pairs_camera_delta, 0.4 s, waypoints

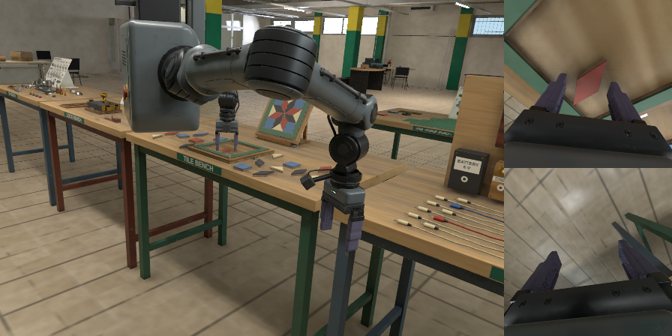R 199 153 897, -5 95 30, -36 -29 88, 94. L -112 -89 1706, -5 95 30, 100 4 3, 67. Base. Camera 460, 5 -95 -30

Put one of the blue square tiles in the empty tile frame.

R: position x=+0 y=+0 z=+0 | L: position x=+5 y=-9 z=-16 rotation rx=-0.1 ry=+0.5 rz=+0.1 | base forward=+0 left=+0 turn_left=+0.0
